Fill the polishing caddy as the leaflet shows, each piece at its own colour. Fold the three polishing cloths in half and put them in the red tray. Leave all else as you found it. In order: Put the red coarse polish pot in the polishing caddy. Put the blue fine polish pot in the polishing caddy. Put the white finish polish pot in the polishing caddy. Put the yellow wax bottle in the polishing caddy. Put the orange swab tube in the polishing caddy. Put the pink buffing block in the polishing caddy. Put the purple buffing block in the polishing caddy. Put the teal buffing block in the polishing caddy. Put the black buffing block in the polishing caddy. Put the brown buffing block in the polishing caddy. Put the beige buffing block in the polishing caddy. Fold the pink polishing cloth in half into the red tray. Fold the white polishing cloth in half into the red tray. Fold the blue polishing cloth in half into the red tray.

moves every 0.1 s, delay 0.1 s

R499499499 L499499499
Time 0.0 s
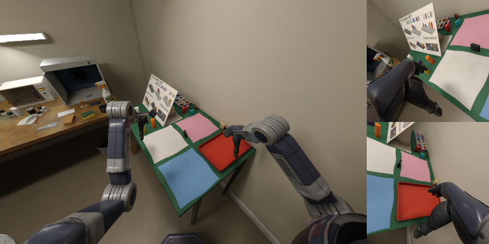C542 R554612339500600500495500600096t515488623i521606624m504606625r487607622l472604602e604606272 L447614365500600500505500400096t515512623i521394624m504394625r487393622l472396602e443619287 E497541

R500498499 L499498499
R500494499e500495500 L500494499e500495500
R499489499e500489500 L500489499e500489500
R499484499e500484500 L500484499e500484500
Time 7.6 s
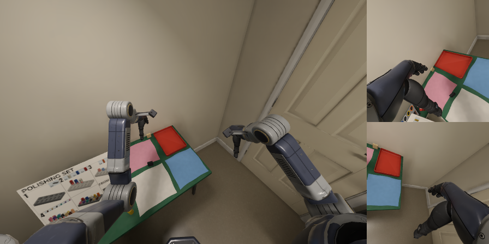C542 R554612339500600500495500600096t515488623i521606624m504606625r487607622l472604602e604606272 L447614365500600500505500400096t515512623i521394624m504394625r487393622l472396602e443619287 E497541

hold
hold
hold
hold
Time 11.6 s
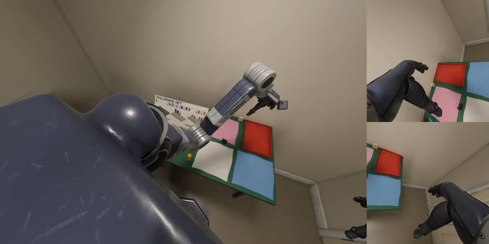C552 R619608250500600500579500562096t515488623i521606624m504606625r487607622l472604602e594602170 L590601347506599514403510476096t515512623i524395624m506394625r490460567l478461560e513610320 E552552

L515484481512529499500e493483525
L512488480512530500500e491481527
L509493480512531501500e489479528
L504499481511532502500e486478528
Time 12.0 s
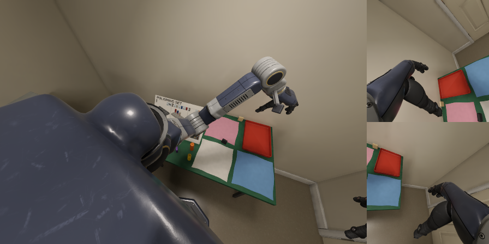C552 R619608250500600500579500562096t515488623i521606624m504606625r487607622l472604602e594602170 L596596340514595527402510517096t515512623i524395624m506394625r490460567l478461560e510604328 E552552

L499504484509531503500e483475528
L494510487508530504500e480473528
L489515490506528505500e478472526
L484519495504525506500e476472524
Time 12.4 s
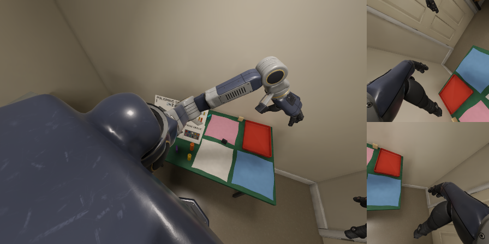C552 R619608250500600500579500562096t515488623i521606624m504606625r487607622l472604602e594602170 L595600333523592532423497564096t515512623i524395624m506394625r490460567l478461560e500591343 E552552

L479522500501522506500e474470522
L475524505499519506500e472471519
L472525509497515506500e473472515
L470524513496511505500e473472512
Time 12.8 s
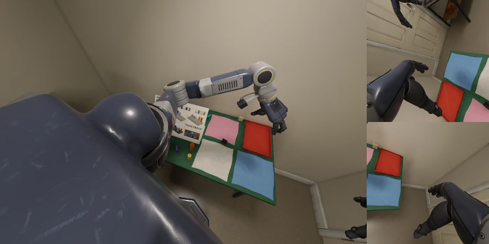C552 R619608250500600500579500562096t515488623i521606624m504606625r487607622l472604602e594602170 L587609334523594527443491582096t515512623i524395624m506394625r490460567l478461560e491581350 E552552

L469522517495508504500e473471510
L469520519494504503500e475474507
L470517520494501502500e476477504
L471515521495499502500e480476503
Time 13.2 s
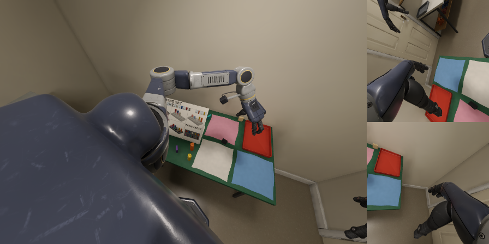C552 R619608250500600500579500562096t515488623i521606624m504606625r487607622l472604602e594603170 L574619341520597517452494587096t515512623i524395624m506394625r490460567l478461560e479569354 E552552

L473513521496498501500e481480501
L476510520497497500500e483483500
L478508517497496500500e487486500
L482507514498496501500e491490499
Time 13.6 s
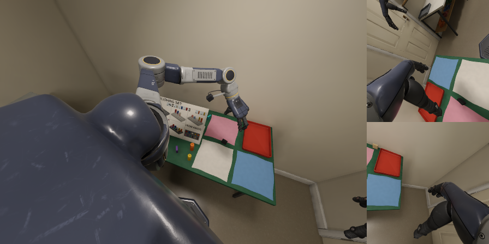C552 R620608250500600500579500562096t515488623i521606624m504606625r487607622l472604602e595602170 L561625351518598512448499585096t515512623i524395624m506394625r490460567l478461560e468558355 E552552

L486503511499497500500e493491499
L491502507e496493499
L495501503
hold
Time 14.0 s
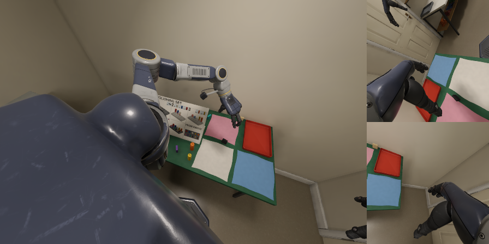C552 R620607250500600500579500562096t515488623i521606624m504606625r487607622l472604602e595602170 L557625355518598512446500584096t515512623i524395624m506394625r490460567l478461560e466554354 E552552

hold
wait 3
L499499498
L499499497
hold
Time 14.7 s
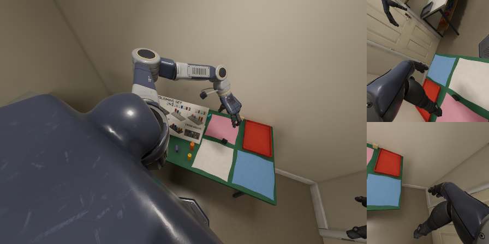C552 R620607250500600500579500562096t515488623i521606624m504606625r487607622l472604602e595602170 L557625355518598512446500584096t515512623i524395624m506394625r490460567l478461560e465554354 E552552

hold
hold
B502505500
L499499499 B506514500
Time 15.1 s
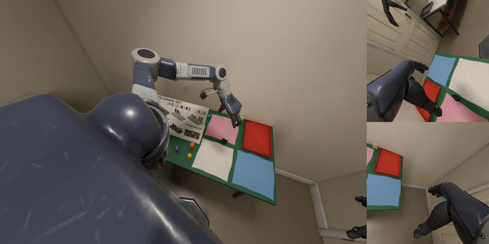C552 R620607251500600500579500562096t515488623i521606624m504606625r487607622l472604602e595602171 L557625355518598512446500584096t515512623i524395624m506394625r490460567l478461560e465554355 E552552

B511525500
L497501505499499500500 B515536500
B518545500
B521551500
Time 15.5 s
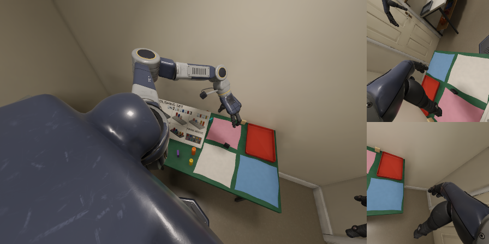C552 R619607252500600500579500562096t515488623i521606624m504606625r487607622l472604602e595602173 L557625356517598512445500584096t515512623i524395624m506394625r490460567l478461560e464555356 E552552

B524556501
L499499498 B525559501
B525559500
B524557500
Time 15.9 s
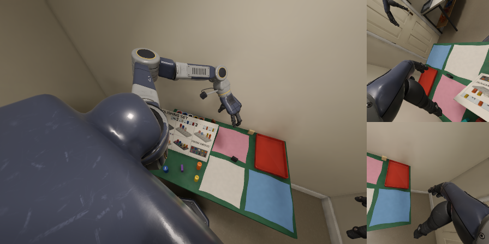C552 R620607250500600500579500562096t515488623i521606624m504606625r487607622l472604602e596602167 L557625355517598511445500583096t515512623i524395624m506394625r490460567l478461560e466554351 E552552

B522553500
B520548500
B517540500
B513531500
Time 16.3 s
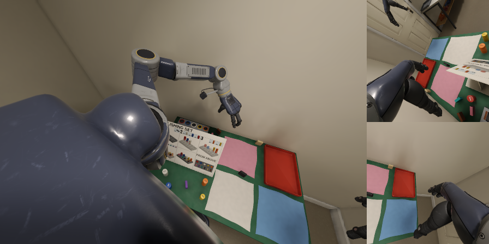C553 R620607250500600500579500562096t515488623i521606624m504606625r487607622l472604602e596602169 L557625354517598511445500584096t515512623i524395624m506394625r490460567l478461560e465554353 E552552

B509521500
B504510500
hold
hold
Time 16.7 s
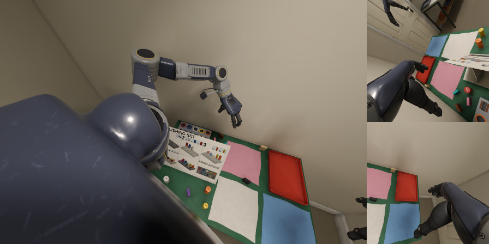C553 R620607249500600500579500562096t515488623i521606624m504606625r487607622l472604602e595602168 L557625354517598511445500584096t515512623i524395624m506394625r490460567l478461560e465554353 E552552

hold
hold
hold
R498500502
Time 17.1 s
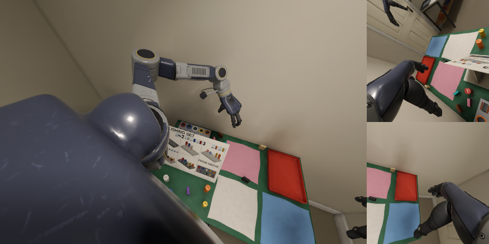C552 R620607251500600500579500562096t515488623i521606624m504606625r487607622l472604602e595602171 L557625355517598512445500584096t515512623i524395624m506394625r490460567l478461560e465554355 E552552

R499504499e500505500 L499504499e501505500
R499510497e500511500 L499510497e501512500
R499517497e500517501 L499516497e501518500
R500523498e499522500 L500522498e502522500
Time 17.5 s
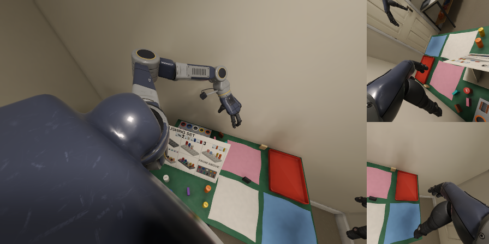C552 R620607250500600500579500562096t515488623i521606624m504606625r487607622l472604602e595602170 L557625354517598511445500584096t515512623i524395624m506394625r490460567l478461560e465555354 E552552

R500526500e498524500 L500526500e502525500
R499523500e499522501 L499523500e502523500
R499521499e500521501 L499521500e501522500
R499519499e501521501 L499519499e501522500
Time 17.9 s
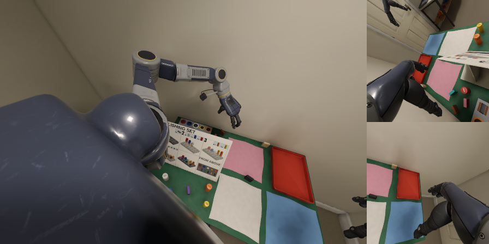C552 R620609250500600500579500562096t515488623i521606624m504606625r487607622l472604602e594603170 L557627354517598511445500584096t515512623i524395624m506394625r490460567l478461560e465555354 E552552

R499519498e501520501 L499518499e501521500
R499520498e501520500 L499520499e502521500
R499521499e501521500 L499521499e502522500
R500521500e501521501 L499521499e502522500
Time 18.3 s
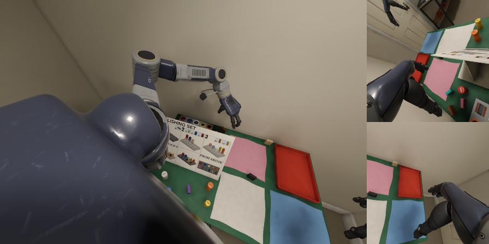C552 R620609250500600500579500562096t515488623i521606624m504606625r487607622l472604602e594602170 L557627355517598511445500584096t515512623i524395624m506394625r490460567l478461560e465554355 E552552

R500521500e500521501 L499520499e502522500
R499519499e501520501 L499519499e502520500
R499514499e504517501 L499514499e501518500
R499508499e505510502 L499508499e501512500
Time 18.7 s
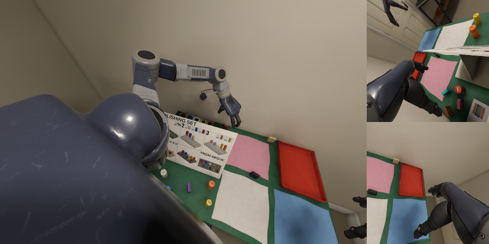C552 R620608250500600500579500562096t515488623i521606624m504606625r487607622l472604602e594602170 L557626355517598511445500584096t515512623i524395624m506394625r490460567l478461560e465554354 E552552

hold
hold
hold
hold
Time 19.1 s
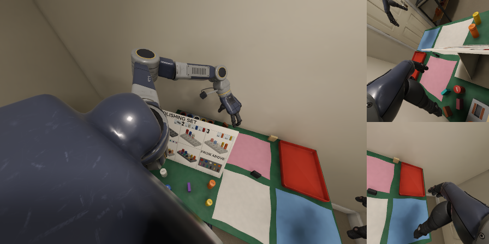C552 R620607250500600500579500562096t515488623i521606624m504606625r487607622l472604602e595602171 L557625355517598511445500584096t515512623i524395624m506394625r490460567l478461560e465554354 E552552

L500500499
L500502499t500493501i500511501m500508500
L500508499t500488501i500515501m500512500
L500513499t500488501i500513500m500512500
L500516499t500487500i500511500m500512500
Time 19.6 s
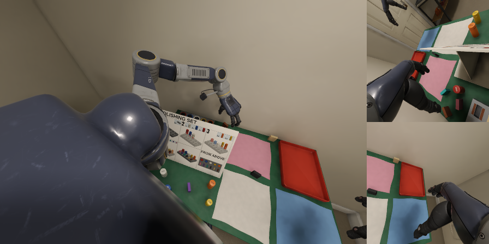C552 R620607250500600500579500562096t515488623i521606624m504606625r487607622l472604602e595602171 L557627355517598511445500584084t515503624i524407626m506403625r490460567l478461560e465555355 E552552

L500519499t500488500i500512500m500512500
L500522499t500487500i500506500m500512500e507512501
L499525499t500495500i500505500m500505500e505512500
L500526499t500496500i500502500m500505500e507515500
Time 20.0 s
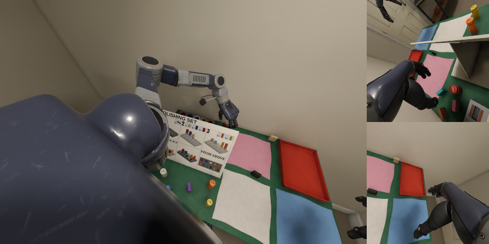C552 R620606250500600500579500562096t515488623i521606624m504606625r487607622l472604602e596601171 L558636354517598511445500584056t515489624i524418625m506417625r490460567l478461560e467560355 E552552

L500526499t500497500i500503500m500502500r500500499l501500499
L500525499t501485498i499508499m500508498r500500497l501500498
L500523499t500497500i500502500m500502500r500500499l501500500
L500520499t500502500i500499500m500499500r500500501
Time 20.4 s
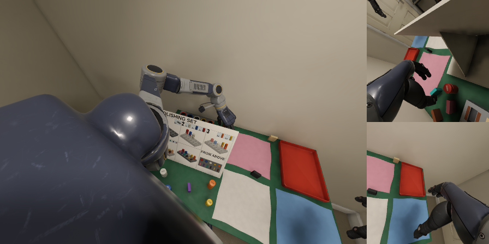C552 R620607250500600500579500562096t515488623i521606624m504606625r487607622l472604602e595602170 L558648354517598511445500584042t516480624i523424625m506423624r490460565l479461559e469568354 E552552

L500517499l500500501e507510499
L500515499e507508499
L500511499i500499500
hold
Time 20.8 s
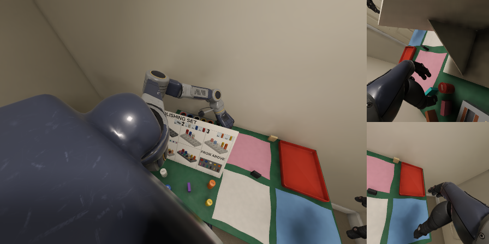C552 R620607250500600500579500562096t515488623i521606624m504606625r487607622l472604602e595602170 L558656354517598511445500584050t515486624i524421625m506420625r490460566l479461560e471573354 E552552

L499500499500501500500
hold
hold
L499505500
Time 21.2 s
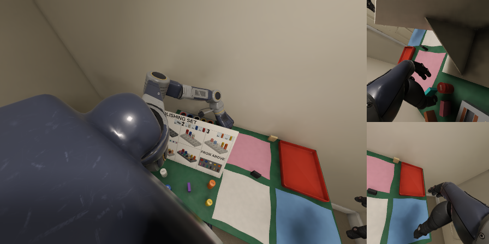C552 R620607250500600500579500562096t515488623i521606624m504606625r487607622l472604602e595602170 L558657354517598511446500584051t515486624i524421625m506420625r490460566l479461560e471574353 E552552

L499511500
L499516500
L499518499
L499519499501499499500e506511498
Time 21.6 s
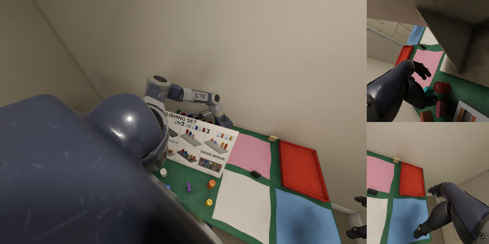C552 R620607250500600500579500562096t515488623i521606624m504606625r487607622l472604602e595602170 L558663354517598511446500584051t515486624i524421625m506420625r490460566l479461560e472579352 E552552

L499519499
L499517500
L499512500
L499506499
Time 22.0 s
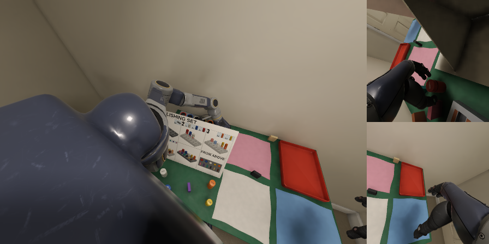C552 R620607250500600500579500562096t515488623i521606624m504606625r487607622l472604602e595602171 L558670355518598512445500584051t515486624i524421625m506420625r490460566l479461560e473582351 E552552

hold
hold
Lt500495500i500504500m500504500
Li500505500m500505500
L499500500t500495500i500505500
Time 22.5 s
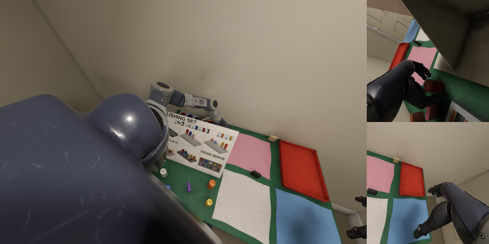C552 R620607250500600500579500562096t515488623i521606624m504606625r487607622l472604602e595602171 L558671355518598512445500584047t515484624i524423625m506422625r490460566l479461560e474583351 E552552

Lt500496500i500505500m500504500
Lt500496500i500505500m500504500
Li500505500m500504500
Lt500496500i500505500m500504500
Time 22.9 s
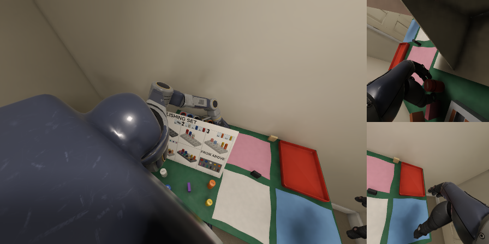C552 R620607250500600500579500562096t515488623i521606624m504606625r487607622l472604602e595602170 L558671355518598512445500584036t515479624i524429625m506427625r490460566l479461560e474583351 E552552

Lt500496500i500505500m500504500
Li500499500m500504500
Lt500501500i500499500m501504500
Lm501504500
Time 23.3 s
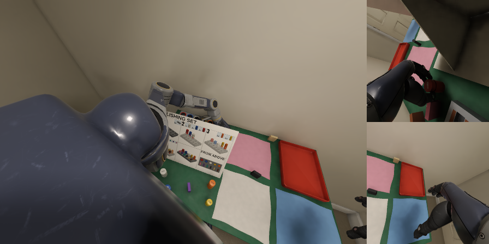C552 R620607250500600500579500562096t515488623i521606624m504606625r487607622l472604602e595602171 L558671355518598512445500584030t515476624i524430626m506432625r490460566l479461560e474583351 E552552

Lt500499500i500501500m500499500
Lt500491498i499504499m500502499r500500499l500500499
Lt501486497i499506498m499504498r500500497l501500497
hold
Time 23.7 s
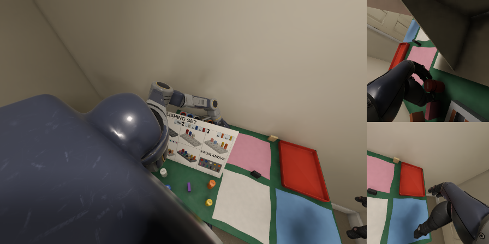C552 R620607250500600500579500562096t515488623i521606624m504606625r487607622l472604602e595602171 L558671355518598512445500584028t515475624i524431625m506433625r490460566l479461559e474583351 E552552

Lt501487497i499508498m500506498r500500497
Lt501485496i499509498m500507497r500500497l501500497
Lt501484496i499510498
Lt501483496m500508498r500500497
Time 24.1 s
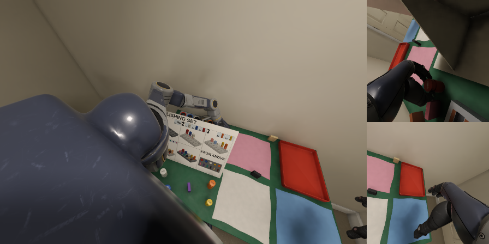C552 R620607250500600500579500562096t515488623i521606624m504606625r487607622l472604602e595602170 L558671355518598512445500584026t515474624i523432625m506434624r490460562l479461556e474583351 E552552

Lt502482495r500500497l500500498
Ll500500498
L499497499t502481495i499511498m499508497r500499497l500499498
L500490499i499511497m499509496
L500482500t502481494l500499499
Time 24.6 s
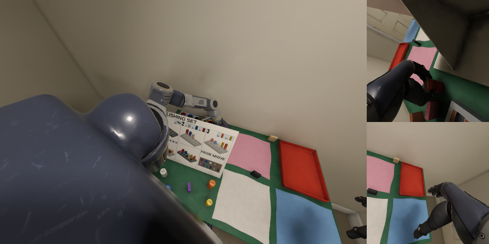C552 R620607250500600500579500562096t515488623i521606624m504606625r487607622l472604602e595602170 L558671355518598512445500584026t515473624i524432625m506434625r490460559l479461553e474583351 E552552

L499479500500501501500t502480494i498512497r500499499l500499499
L499479500e500485504
L500481501499498500500i498512497r499499499l500499499e499485504
L498485503499495500500t502479493r499499499l500499499e496488503
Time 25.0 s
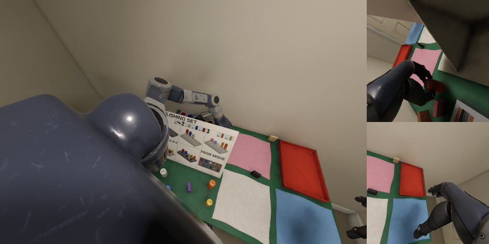C552 R620607250500600500579500562096t515488623i521606624m504606625r487607622l472604602e595602170 L558662355517598512445500584025t515473624i524432626m505435624r490459557l479459551e472576353 E552552

L494487508500493500500e490493501
R499499499 L490486516500491500500e486493500
L486487523500490500500e486492500
L482488528500489500500e484492499
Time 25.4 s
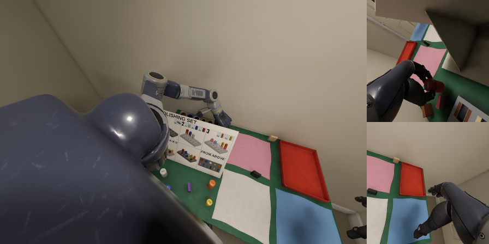C552 R620607250500600500579500562096t515488623i521606624m504606625r487607622l472604602e595602170 L556657359516598513437500578025t515473624i524432626m505435624r490458556l478458551e468573353 E552552

L478491529500488500500e482494498
L476492529500488500500t502479493i498513496m500509497r500499499e481495497
L475494527500489500500t502478493i498514496e483497497
L475495524501490500500e483499496
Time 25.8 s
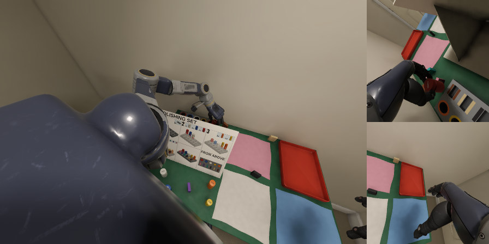C552 R620607250500600500579500562096t515488623i521606624m504606625r487607622l472604602e595602170 L547653372513598515425500566025t515473624i524432626m505435624r490458556l478458551e460570353 E552552

L473497523501491500500m500510496e484498496
L471497523500491500500
L470497523500491500500
L470497522500491500500
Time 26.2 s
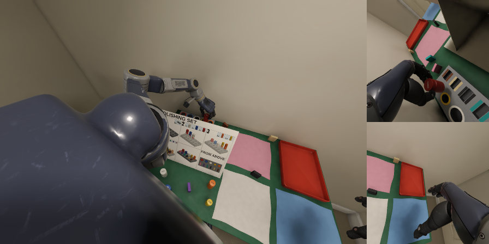C552 R620607250500600500579500562096t515488623i521606624m504606625r487607622l472604602e595602170 L535651383511598517416500554025t515473624i524432626m505435625r490457556l478458551e452570350 E552552

L470498520500491500500e487498495
L471499518500491500500
L472499517501493500500
L473499516501495501500
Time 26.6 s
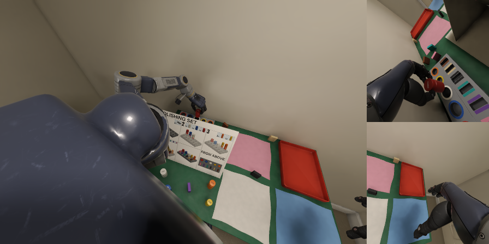C552 R620607250500600500579500562096t515488623i521606624m504606625r487607622l472604602e595602170 L522651393509598519409500542025t515473624i524432625m505435625r490457556l478458551e445570348 E552552

L475498514
L477499512e497501498
L478499511e499501500
L480499511500500500500e500501499
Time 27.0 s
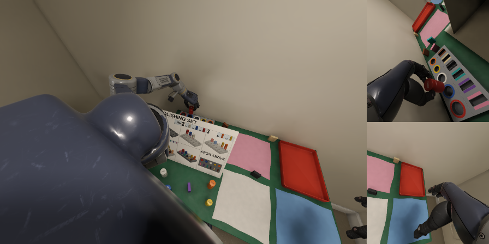C552 R620607250500600500579500562096t515488623i521606624m504606625r487607622l472604602e596602170 L510651400507598520407499538025t515473624i524432626m505435625r490457556l478458551e441571346 E552552

L481498510e501502500
L482499508e501502500
L483499507e500502499
L485499506e502502502
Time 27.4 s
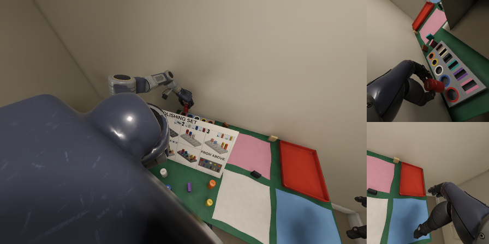C552 R620607250500600500579500562096t515488623i521606624m504606625r487607622l472604602e595602170 L502651404508598519407500538025t515473624i524432625m505435625r490457556l478458551e441572345 E552552

L490499503
hold
hold
hold
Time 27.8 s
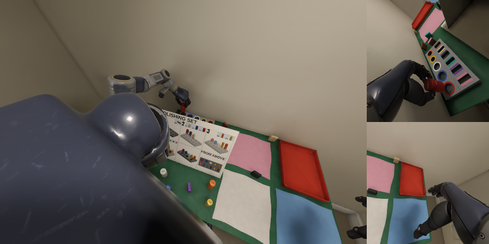C552 R620607250500600500579500562096t515488623i521606624m504606625r487607622l472604602e596602170 L498650406507598519407500538025t515473624i524432625m505435625r490457556l478458551e441572345 E552552

hold
hold
L501498499
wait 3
L500502499499500500500
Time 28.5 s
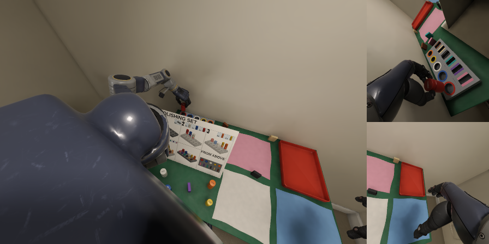C552 R620607250500600500579500562096t515488623i521606624m504606625r487607622l472604602e596602170 L499650406507598519407499538025t515473624i524432625m505435625r490457556l478458551e441572345 E552552

L500506499
L500509499499500500500i497515496m501509497
L499511499499500500500
L499512499498500500500
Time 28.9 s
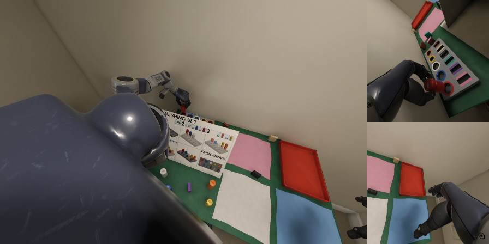C552 R620607250500600500579500562096t515488623i521606624m504606625r487607622l472604602e596602170 L498654406507598517407500538025t515473624i523432626m506435625r490457556l478458551e444575346 E552552

L499513500498500500500
L500512500498500501500
L500511499
L500509499499500500500
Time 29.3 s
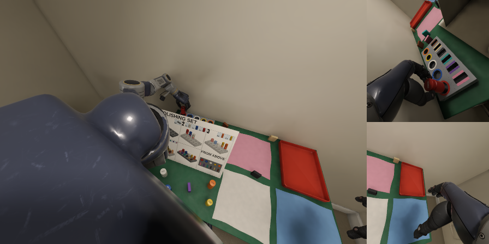C552 R620607250500600500579500562096t515488623i521606624m504606625r487607622l472604602e596602170 L498659407507599514407501538025t515473624i523432626m507435625r490457556l478458551e448578347 E552552

L499507499499500500500
L499503499
hold
hold
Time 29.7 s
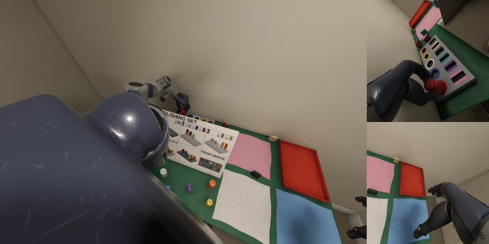C552 R620607250500600500579500562096t515488623i521606624m504606625r487607622l472604602e596602170 L498662407507599513408501538025t515473624i523432626m507435625r490457556l478458551e451581347 E552552

L500499499
L500500499
L500502499
L500503499
L500502499
L500502498
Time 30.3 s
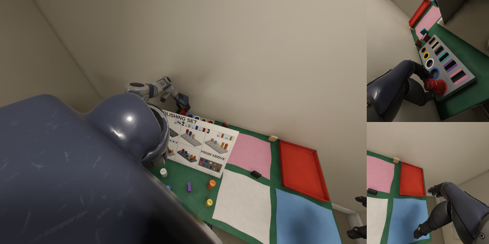C552 R620607250500600500579500562096t515488623i521606624m504606625r487607622l472604602e596602170 L498664407507599513407501538025t515473624i523432626m507435625r490457556l478458551e452581347 E552552

L500502498
L500503499
L500503499
L500502498
